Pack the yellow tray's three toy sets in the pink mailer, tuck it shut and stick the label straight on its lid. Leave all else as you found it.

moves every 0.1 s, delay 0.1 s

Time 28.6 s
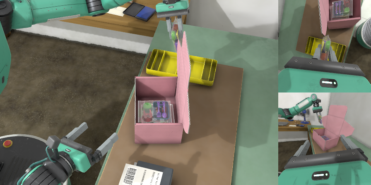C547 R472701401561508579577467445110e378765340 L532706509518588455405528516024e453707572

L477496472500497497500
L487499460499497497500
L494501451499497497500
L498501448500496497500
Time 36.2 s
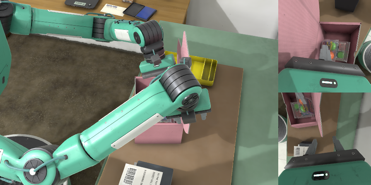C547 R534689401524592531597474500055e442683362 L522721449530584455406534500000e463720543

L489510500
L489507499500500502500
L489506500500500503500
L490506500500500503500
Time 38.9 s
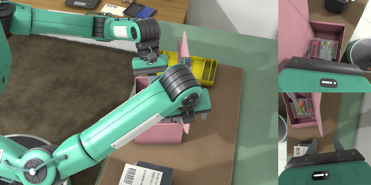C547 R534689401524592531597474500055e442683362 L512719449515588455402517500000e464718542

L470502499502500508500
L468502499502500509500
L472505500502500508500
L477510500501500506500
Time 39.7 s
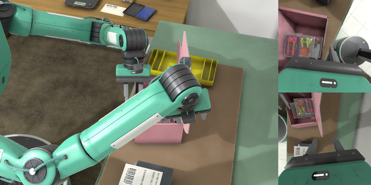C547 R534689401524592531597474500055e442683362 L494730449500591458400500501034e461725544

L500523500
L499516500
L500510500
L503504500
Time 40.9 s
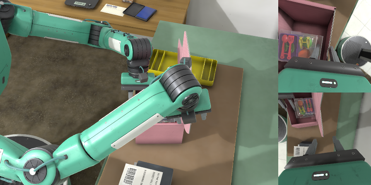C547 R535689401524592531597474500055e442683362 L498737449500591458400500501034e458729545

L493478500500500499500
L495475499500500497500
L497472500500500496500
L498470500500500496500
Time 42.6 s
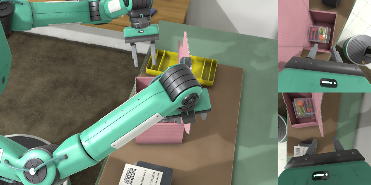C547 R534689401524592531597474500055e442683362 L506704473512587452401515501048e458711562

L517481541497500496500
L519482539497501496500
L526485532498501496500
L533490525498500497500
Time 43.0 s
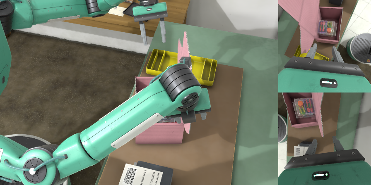C547 R534689401524592531597474500055e442683362 L514696491517584448402520501053e454708571

L540495516497500497500
L541497510497500496503
L526499505
hold
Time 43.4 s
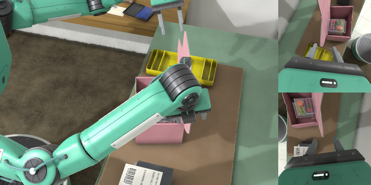C547 R535689401524592531597474500055e442683362 L532693500520580444403525500054e456704568

L499498498
hold
L499499499
hold
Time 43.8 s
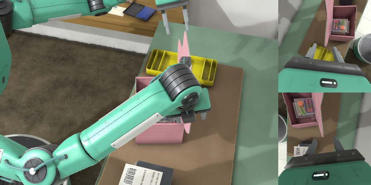C547 R534689401524592531597474500055e442683362 L534693500521580444403526500056e457704568

hold
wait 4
L498498498
hold
L499498499
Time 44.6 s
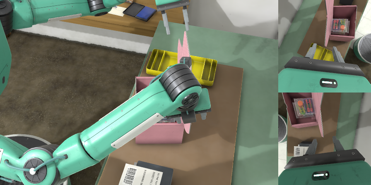C547 R534689401524592531597474500055e442683362 L534693500521580444403526500056e457704568

hold
R499501500500500501493 L499501498500500501492
R499513503500500506500 L499510492500500506500
R500525505500500511494 L500520486500500512493
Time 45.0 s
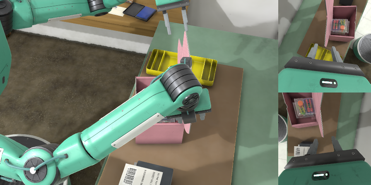C547 R534690401523592531597476500048e442682362 L534694500520581444403524500048e457704567

R501529506500500513500 L502524483500500514500
R501527506500500513488 L501522483500500513489
R499521506500500510500 L499517486500500510500
R497514504500500507500 L498511491500500507500
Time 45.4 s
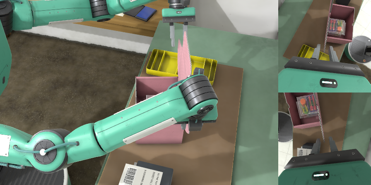C547 R536703404504595531600496500030e445681372 L535704493504583444400504500030e461706560

R497507501 L498505495
R497501500499500501500
L499498499500500500500
R497499500500500500470 L499498499500500500470
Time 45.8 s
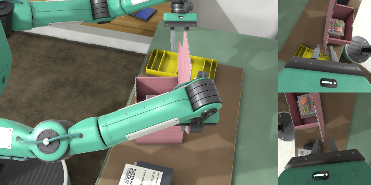C547 R535706405499595531600501500030e446679378 L535707491500583444400500500030e462706557

hold
R498499499
hold
hold
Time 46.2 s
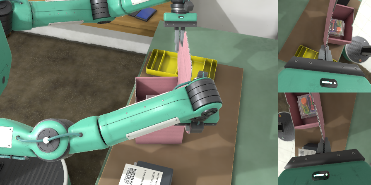C547 R536706405499595531600501500002e446678379 L535707491500583444400500500002e462706557

hold
hold
hold
R496498500
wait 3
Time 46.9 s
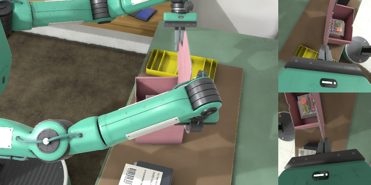C547 R535705405499595530600501500002e446679378 L535707491500583444400500500002e462706557

R492499500501508499500 L493499499500493500500
R486499501501515499500 L489499498500485500500
R484499501501517500500e495528476 L487498497501482500500e490506516
R485498503501518500500 L488499497501482500500
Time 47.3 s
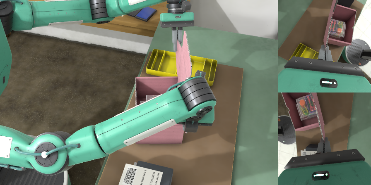C547 R533705405504595530599500489002e445685370 L533707491507583444401500489002e460709561

R485499504500518500500 L489500497500482500500
R486499505501518500500 L489500496501482501500
R487499505501518500500e495511488 L489499494501482501500
R487499505501518500500e496504487 L490499494501483501500
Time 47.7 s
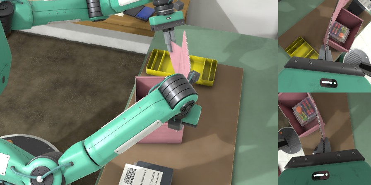C547 R527705407512595528592500462002e442694362 L528706490522582448408500462002e455711567

R488499506501518500500e496505490 L490500493501483501500
R488499507500518500500e497506494 L490500493501482501500
R489499508500518500500 L491500492501482500500
R490499509500517500500e498500496 L491499492501482500500
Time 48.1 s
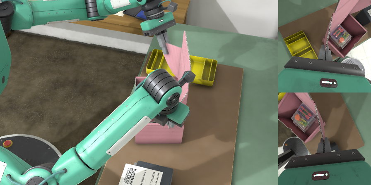C547 R523705409518595525580500440002e440697357 L525706488533582454419500441002e453712570

R490499509500517500500e498494494 L492499491501483501500
R491498509500517500500 L493499490501483501500
R492498510500517499500 L493499490501483500500
R492499511500517499500 L493500490501483500500
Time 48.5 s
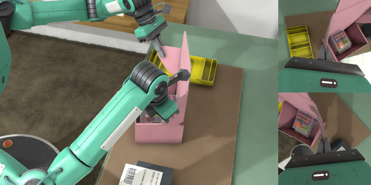C547 R518705414525595518558500419002e439696355 L521706484546582467441500419002e455713568

R493499511500517500500e502495504 L494500489501483501500
R494499511500517500500e502490503 L495499489501483501500
R494498512500517500500e503491506 L495499489501483501500
R495499512500517499500e504491507 L495499488501482500500e511492483
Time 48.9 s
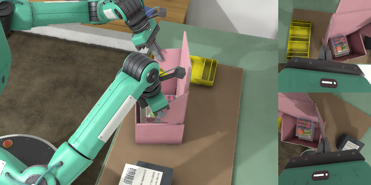C547 R516705419529595510534500406002e440694356 L519706480553582480465500406002e458712561

R496499512500517498500e503488506 L496500488501483500500e511486485
R496500512500517498500e503492508 L497500488500483499500e510484487
R495501512501516496500 L496501488500483497500e509484488
R494504511501515493500 L495503490500485494500e507485490
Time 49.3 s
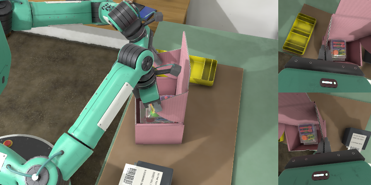C547 R514706424532595502507500400002e441690359 L517707475557582495493499400002e463707555

R491508507501510488500 L493507493500491489500e501491501
R489512503500503484500 L491510497501496485500e496501509
R489514500500499482500 L490512500501500483500
R490515498500498482500 L491513501502502483500
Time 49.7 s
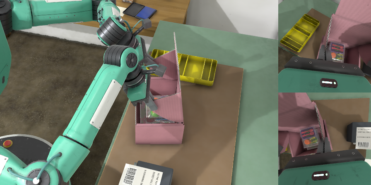C547 R511709428547588497491501400002e440695356 L514710473570571504508498400002e463704556

R491516497499497483500 L492514502503503483500
R492516497499496483500 L493514502503503483500
R492516497499496483500 L494515502503502483500
R493515498499497484500 L495514502503502485500
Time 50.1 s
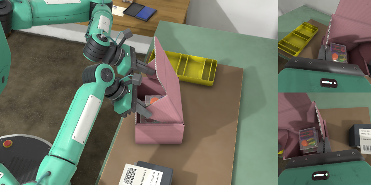C547 R508716427570571498496501400002e434703346 L511716473587549501503497400002e458710563

R496509499500498491500 L497509502503501491500e494513503
R498502500
hold
hold
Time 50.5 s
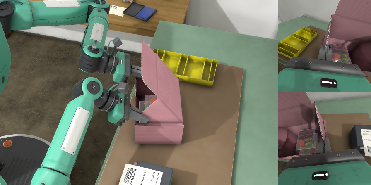C547 R506721426580560499499500400002e430708342 L509720474594535499499498400002e455715566

L500500500501499501522
hold
L500500500
R498500500500500500500 L500499500501499500500
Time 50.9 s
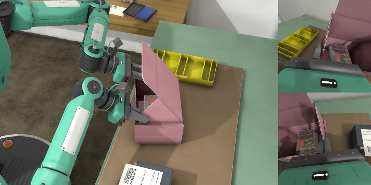C547 R506721426580560500499500400002e430708342 L509720474593536499500499400024e455715565

L490494500
L473486499
L466480501501502501507
R499499500 L473478506502506502500e497486512
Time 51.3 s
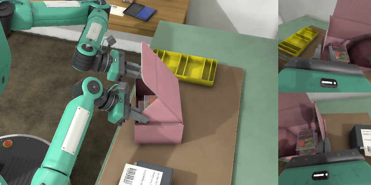C547 R506721426580560499499500400002e430708342 L502716474593536500500500400024e456715564

R499499500 L485477512504511503512
L493476516505515505500
L498475517506516506512
L500475517506517506500
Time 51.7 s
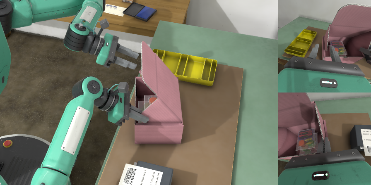C547 R506721426580560499499500400002e430708342 L496707479590542486482506402051e452707575

L502476514506517506506
L506476510506517506500
L510476506506517506500
L513476503506517506500
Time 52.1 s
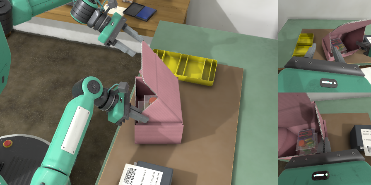C547 R506721426580560499499500400002e430708342 L498698485581551470460511409060e442697588

L515476500506517506500e500483501
L517477498506517506500
L518477497506518506500
L518477496506518506500
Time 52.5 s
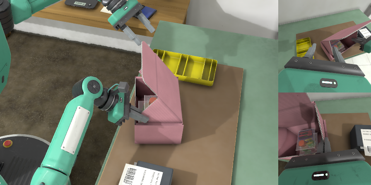C547 R506721426580560499499500400002e430708342 L507686485564562455434515426060e441690590

L517479494506517505500
L514482492506517505500
L511486488506517506500
L508491482506517506500
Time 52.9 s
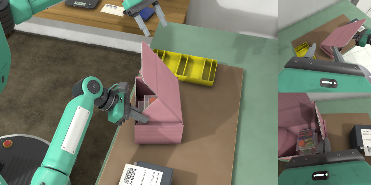C547 R506721426580560499499500400002e430708342 L515678483546571447416514447060e448685583

L505497476506517505500
L502501471506517505500
L499504469506517505500
L498506468506516506500
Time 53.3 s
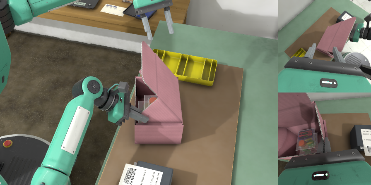C547 R506721426580560499499500400002e430708342 L517677472524579444404510472060e458682570

L498506468506516506500
L497506469506516505500e515492464
L493509475504513504500
L486513484503508502500
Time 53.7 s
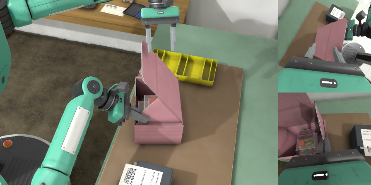C547 R506721426580560499499500400002e430708342 L516681458504586448400503497060e465679554

L482517493502504501500
L480520498
L484525499
L490527499
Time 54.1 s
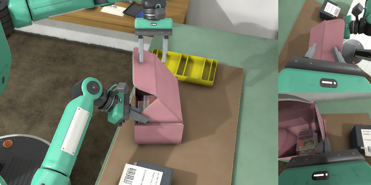C547 R506721426581559500499501400002e430709342 L509689456500587450400501503059e466683553

L499526499
L507524499
L512523499
L515523499
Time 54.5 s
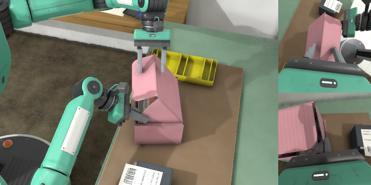C547 R506721426580560499499500400002e430708342 L510699456499587450400501503060e465689555

L512518499
L505509499
hold
hold
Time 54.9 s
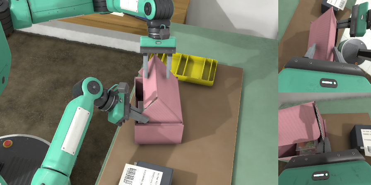C547 R506721426580560500499500400002e430708342 L513704455499587450400501503060e465692554

R499499500500500500520
hold
hold
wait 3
L500501500
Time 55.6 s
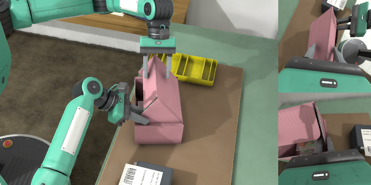C547 R506721426580560500499501400022e430708342 L513705455499587450400501503060e465692554

hold
R496498499
R484488499 L498501501500499499500
R472477499 L496503501500498498500e498500505
R470477497503500500500 L494505501500498496500e496501509
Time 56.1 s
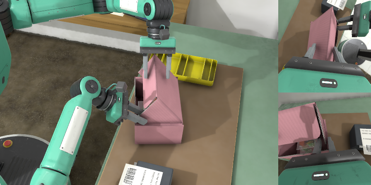C547 R503719426580560500499501400022e430708342 L513705455499587450400501503060e465692554

R474483493507501500500 L493507501500499494497
R482492489512503500500 L492511500500499492500
R488499486516503501500 L492513500501499491496
R490503485518503501500 L492515501501500491500
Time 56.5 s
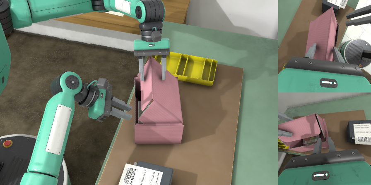C547 R492711424580559504497511401022e427708336 L510707455507586449400509501058e463693559

R490503484518504500500e475517477 L492516501500500491497
R490503484518504500500 L494517501500499492500
R491502485518503500500 L495516501501499494509
R491503485518503500500 L495513501
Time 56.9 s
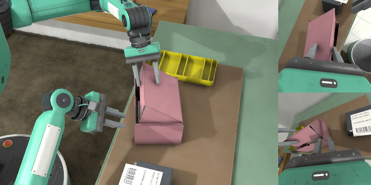C547 R488713417581557516492538408022e416715327 L507713455520584449403524501053e460696564

R492503484518503500500 L494508500500500500513
R491503485518503500500 L492506500500500501500
R491504485518503500503 L490506500500499502500
R492505485518503500500 L491508500500500505500
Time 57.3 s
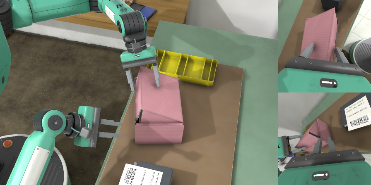C547 R484715410582551527488562422022e402723319 L504717456522584450403526501076e459698566

R493505484518504500504e466511486 L493509501500500507500
R493506485518504500500e466510487 L496510500500500507500
R493506485518503500504e466511489 L497510500500500507500
R494507485518503500500e466511491 L497510500500500506500
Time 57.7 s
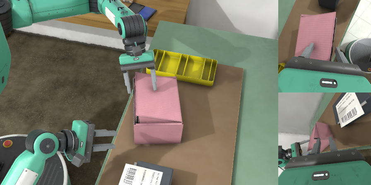C547 R481717404583543535485579440029e387729313 L502721456516585450402519501076e459700565

R495508485518504500504e467510493 L498509500500500505500
R495508485518504500500 L499508501
R494508484518503500504 L500507500
R494508484518503500500
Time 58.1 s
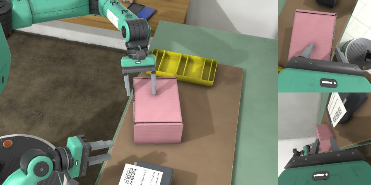C547 R479720397585532541482592465037e371733309 L501725456509586450401511501075e459702565

R495508484518504500504 L499499500
R496508485518504500500 L499486500
R495508486516503499500 L501472501
R496504491510502499500 L509467501
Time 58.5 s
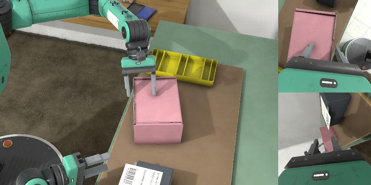C547 R476725389588519544481598496045e358738310 L501724456509586450401511501075e459702565

R498501497 L518470501500500501462
L529476504501500502500
L537481507503500504460e511482480
L540483508503500505460
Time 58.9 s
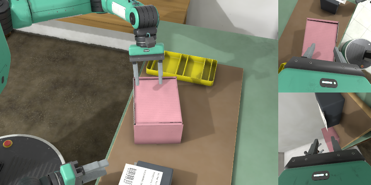C547 R475726387589514544482598506045e353741311 L509711456507587451400509501055e463696559

L538483508503500504464
L522490505
L506496502
hold
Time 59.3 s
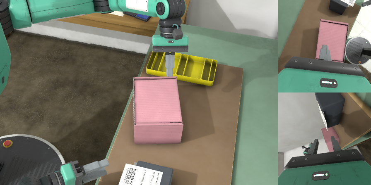C547 R476726387589514544482598505045e353741311 L525705459502589455400503501000e467689550

hold
hold
hold
R500499501 L500500501
R501499502 L500501502
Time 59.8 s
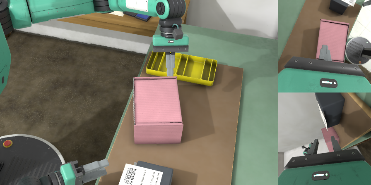C547 R476726387589514544482598505045e353741311 L525705459503589455400504501000e467689550

L500500502
hold
hold
hold
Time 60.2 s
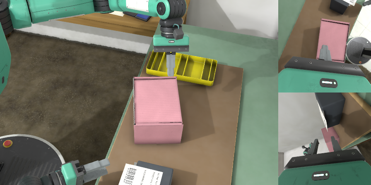C547 R476726387589514544482598505045e354741311 L525706459503589455400504501000e467689551

R513509496499500496500e504514510
R526517493498500492500e508524518
R527513493498500494500e512519515
R521505494499500497483e515506507
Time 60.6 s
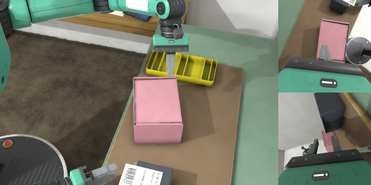C547 R483731385589509544489599503045e355746315 L525706459503589455400504501000e467689551

R515500496e514499501
R510498497e511497499
R505498498e507498500
Re503499500
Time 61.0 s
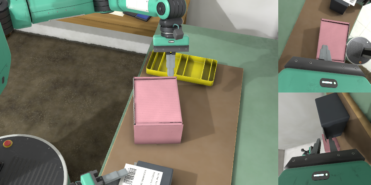C547 R490731383589508544490599503028e360747316 L525706459503589455400504501000e467689551

hold
R499499501500500500472
hold
hold
hold
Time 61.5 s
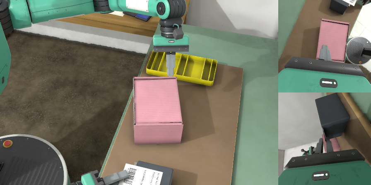C547 R490731383589508544490599503001e361747316 L525706459503589455400504501000e467689551

hold
hold
R499488500
R500477502e509494498
